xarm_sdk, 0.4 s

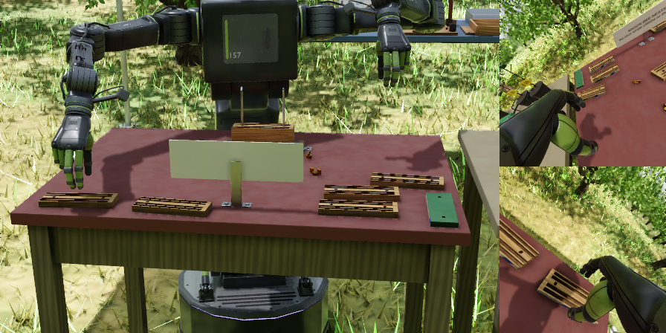R 655 -432 66, 0 0 -100, 98 -18 0, 69, tips 15 5 125, 24 89 126, 7 89 126, -10 40 66, -22 39 59. L 410 325 214, -1 -3 -100, -100 -1 1, 69, tips 15 -4 125, 24 -89 125, 6 -89 125, -10 -40 66, -21 -39 59. Base. Camera 2235 -167 616, -94 7 -32, 8 100 -2
right.set_servo_cartesian([655.2, -432.4, 66.3, -179.9, -0.2, 79.7])
right.set_gripper_position(614)
right.move_thumb(14.8, 4.6, 124.7)
right.move_index(23.6, 89.0, 125.9)
right.move_middle(6.6, 89.0, 125.5)
right.move_ring(-9.8, 40.5, 65.9)
right.move_little(-21.7, 39.1, 59.4)
left.set_servo_cartesian([409.6, 324.9, 213.7, 179.6, -1.4, -89.7])
left.set_gripper_position(615)
left.move_thumb(15.2, -4.3, 124.8)
left.move_index(23.8, -88.5, 125.3)
left.move_middle(6.4, -89.0, 125.3)
left.move_ring(-9.8, -40.1, 65.9)
left.move_little(-21.5, -39.0, 59.5)
base.move(0.0, 0.0, 0.0)

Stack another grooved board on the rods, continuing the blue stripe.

right.set_servo_cartesian([658.3, -433.0, 60.5, -180.3, -0.5, 79.7])
right.set_gripper_position(619)
right.move_thumb(15.0, 4.1, 124.7)
right.move_index(23.6, 89.5, 125.9)
right.move_middle(6.6, 89.5, 125.6)
right.move_ring(-9.8, 40.6, 65.9)
right.move_little(-21.6, 39.1, 59.5)
left.set_servo_cartesian([409.2, 324.9, 213.7, 179.6, -1.5, -89.7])
left.set_gripper_position(618)
left.move_thumb(14.9, -4.4, 124.8)
left.move_index(23.8, -88.9, 125.3)
left.move_middle(6.4, -89.8, 125.2)
left.move_ring(-9.9, -40.4, 65.7)
left.move_little(-21.3, -39.0, 59.3)
base.move(0.0, 0.2, 0.0)
